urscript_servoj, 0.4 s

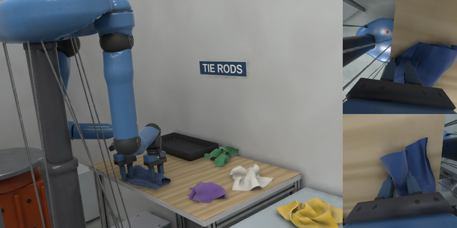R joints -39 -9 97 0 -88 -50, 309 -29 874, 0 0 -100, -100 1 0, 35. L joints -37 -26 110 0 -84 -54, 231 102 873, 1 0 -100, 100 -2 1, 26. Torso joints 845. Base. Camera -632 -1452 1544, 58 78 -22, 79 -61 -9
servoj([-0.6851, -0.1574, 1.6943, -0.0025, -1.5382, -0.8778]) # right
rq_move(161) # right
servoj([-0.6468, -0.4486, 1.9138, -0.0028, -1.4593, -0.9415]) # left
rq_move(185) # left
set_torso([0.845])
set_base([0.000, 0.000, 0.0000])

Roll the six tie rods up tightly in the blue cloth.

servoj([-0.6839, -0.1563, 1.6910, -0.0012, -1.5367, -0.8798]) # right
rq_move(173) # right
servoj([-0.6363, -0.4357, 1.8975, -0.0004, -1.4638, -0.9514]) # left
rq_move(205) # left
set_base([0.000, 0.000, -0.0001])
